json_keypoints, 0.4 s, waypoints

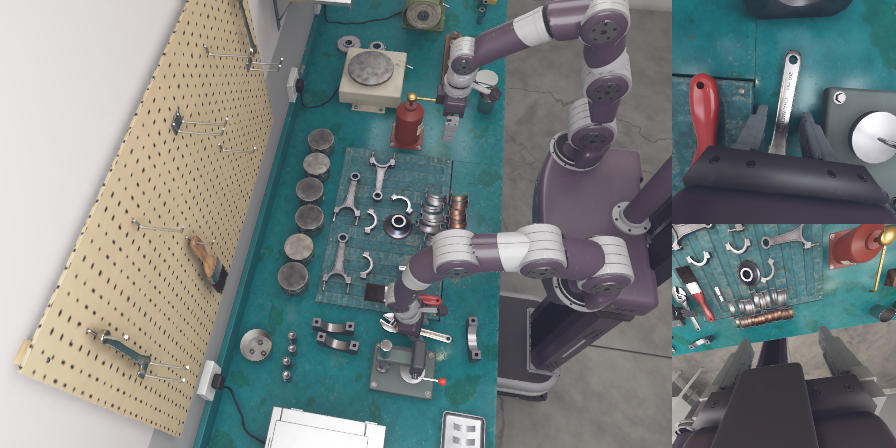R 395 -189 1290, 0 0 -100, 0 -100 0, 94. L 387 253 916, -34 4 -94, 12 99 0, 46. Camera 494 720 2357, 11 -47 -88, -98 -17 -4
{"right": {"points": [395.3, -188.6, 1410.1, 395.0, -131.7, 1290.1, 395.0, -245.7, 1290.1]}, "left": {"points": [428.2, 248.1, 1028.8, 391.3, 285.7, 916.1, 383.6, 220.0, 916.0]}}

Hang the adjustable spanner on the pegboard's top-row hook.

{"right": {"points": [395.3, -188.7, 1410.0, 395.2, -131.7, 1290.0, 395.2, -245.7, 1290.0]}, "left": {"points": [427.9, 248.1, 1028.0, 388.8, 265.8, 915.2, 385.8, 239.9, 915.2]}}
